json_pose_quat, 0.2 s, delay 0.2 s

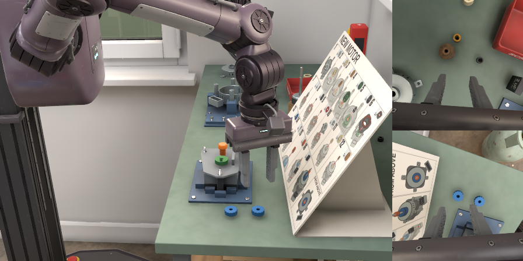R 476 -378 81, 0 0 -100, -96 -27 0, 40. L 567 331 58, 29 6 -95, 22 -98 1, 40. Base. Camera 363 -1192 571, 0 90 -43, 100 -2 -4
{"right": {"position": [0.476, -0.378, 0.081], "rotation": [0.000, 0.797, -0.604, 0.000], "gripper": 0.040}, "left": {"position": [0.567, 0.331, 0.058], "rotation": [0.013, -0.983, -0.108, -0.149], "gripper": 0.040}, "base": [0.000, 0.000, 0.000]}

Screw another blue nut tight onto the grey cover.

{"right": {"position": [0.477, -0.383, 0.047], "rotation": [0.000, 0.853, -0.521, 0.002]}}
